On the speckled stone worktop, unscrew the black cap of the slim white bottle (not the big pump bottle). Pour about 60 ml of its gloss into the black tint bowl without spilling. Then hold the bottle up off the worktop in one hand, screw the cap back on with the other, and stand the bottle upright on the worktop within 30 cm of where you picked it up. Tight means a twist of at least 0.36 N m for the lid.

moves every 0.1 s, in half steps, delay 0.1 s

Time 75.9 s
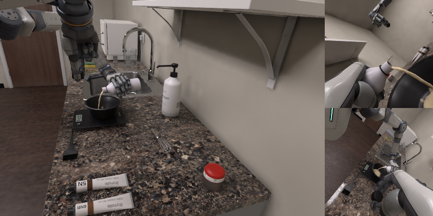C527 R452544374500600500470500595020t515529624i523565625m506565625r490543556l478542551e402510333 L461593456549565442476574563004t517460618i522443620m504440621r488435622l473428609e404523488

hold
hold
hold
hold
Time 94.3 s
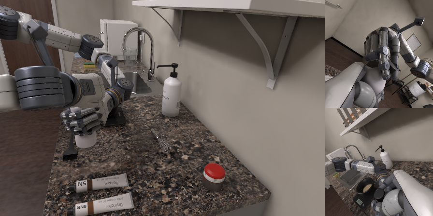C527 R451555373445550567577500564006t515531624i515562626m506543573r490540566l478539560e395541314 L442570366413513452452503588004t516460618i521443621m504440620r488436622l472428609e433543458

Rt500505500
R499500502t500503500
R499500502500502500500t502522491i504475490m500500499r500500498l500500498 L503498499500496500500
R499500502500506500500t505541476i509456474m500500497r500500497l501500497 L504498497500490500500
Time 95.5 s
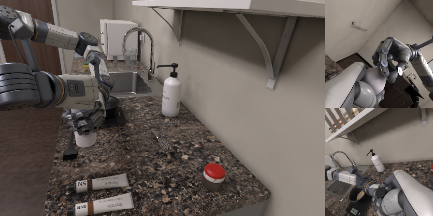C527 R450556374461550577589501545000t518541621i517555622m506549566r490540559l479540554e387546305 L445570363442513420419502559004t517460618i521443621m504440620r488436622l472429609e424543470

R502500496500522500500 L503504499500472500500i498528487l499505500
R503498495498518499500r499501498l500501499 L504504502501480498500
R505496496499516497500 L505502503501484498500
R505496494501514498500 L504502500500484500500
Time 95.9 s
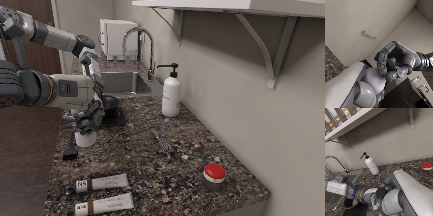C527 R450556375471550581594501533000t518540622i518554622m506550566r490541557l479541552e382547300 L446570362455513412411503546003t517460618i521444621m504440620r488436622l472429609e420546473

R500500500500498500500i510456465r500502499l500501499 L500500500500502500500
hold
Li498524488l500505500
L500502500500498500500
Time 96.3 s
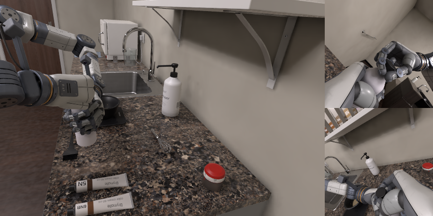C527 R450556375470550581594500534000t518541621i518555622m506549565r490543556l478542551e382548300 L446570362454513412411502546001t518459618i521446620m504440620r488436622l472430609e420546473

R499500497
L502500501500498500500
R501500498499506502500 L502500501500494500500
R501498498499510502500 L502498501500490500500
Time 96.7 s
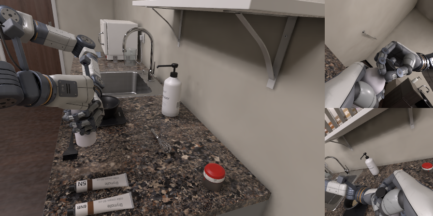C527 R450556375471550582595501533000t518541621i518555622m506549565r490543556l478542551e382548299 L446570362456513411411502545001t518459618i521446620m504440620r488436622l472431609e419547473

R499498497498516499500 L501498498500486500500
R501500498498520499500 L503500499500482500500
R502500496500520500500 L503500499500480500500
R502500496500520500500 L504500500501480498500
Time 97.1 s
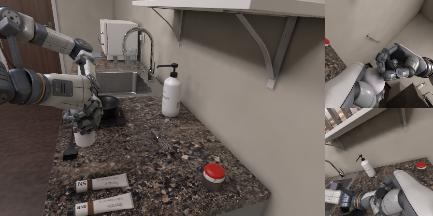C527 R450556375480550584597501523000t518540622i518553622m506550566r490543556l478542551e379548297 L447570361465513407407502535001t518459618i521447620m504440620r488436622l472431609e414552474

R504500497498516499500 L504500500501484498500t505460475i498523489l501504500
R504500497498512499500t506547464i509458467 L503500499500488500500
R500500500500500500500 L500500500500500500500
hold
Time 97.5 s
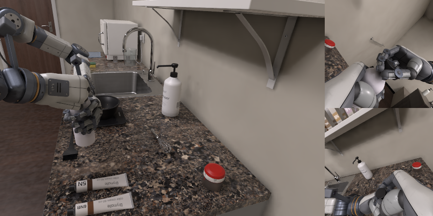C527 R450556375484550585598501518000t517539622i518553622m506550566r490543556l478542551e378547295 L447570361470514406405502531001t518459618i521446620m504440620r488436622l472430609e411556474

hold
hold
hold
Rt506543471i507462473m500498500
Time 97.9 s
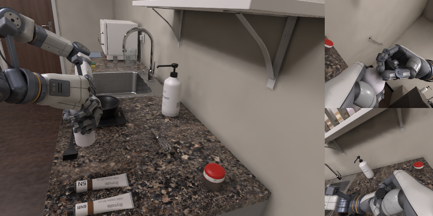C527 R450556375482550585598501520000t517539622i518553622m506550566r490543556l478542551e378548296 L447570361468514406406503533001t518459618i521447620m504440620r488436622l472430609e413554474

Rt501520491i502482491m500499500 L503500499500494500500
Rt500499500i500501500m500500501
Rt500498500i499503500
Rt500497500i499504500
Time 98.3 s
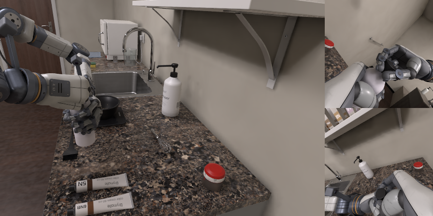C527 R450556375482550585598501520001t517536622i518555623m506550566r490543556l478542551e378548296 L447570361469514406405503532001t518459618i521447620m504440620r488436622l472430609e412555474

Rt500484501i499517502m500497503r500498504l500499503
Rt499479502i498523502m500495506
Rt499484502r500498507l501498506
Rt498494501i498506501m500495507r500500504l500499503 Lt504461475l502504500
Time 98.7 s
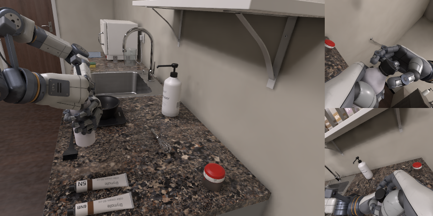C527 R450556375484550585598501518029t516517624i516577625m506546571r490541560l478540555e378547295 L447570361470514405405503530001t518459618i521447620m504440620r488436622l472430609e411556474

Rt499500500m500496506r500500504l500500503
Rm500497506r500500502l500500502
Rr500500502
Rr500500502
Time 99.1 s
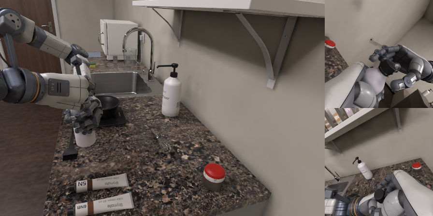C527 R451555375484550585598500518027t515517624i515577626m506542575r490541564l478540558e378547295 L448570362471513405405503530001t517459617i521447620m504440620r488436622l472429609e411556474

R497498501m500500503l501500501
R499488497m500501502r500499501
R502472487
R505454478l500499501
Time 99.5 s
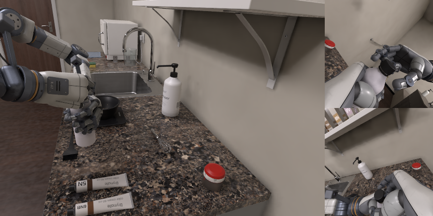C527 R451552373483550585598501519027t515517624i515577626m506542577r490540566l479540559e378546295 L448570361470513405405503530001t517459617i521447620m504440620r488436622l472429609e411556474

R506448471m500501498 L498498499502502501500
R505446469m500501497
R505454473 L508500502502498501500
R504462479 L519502503501492498500
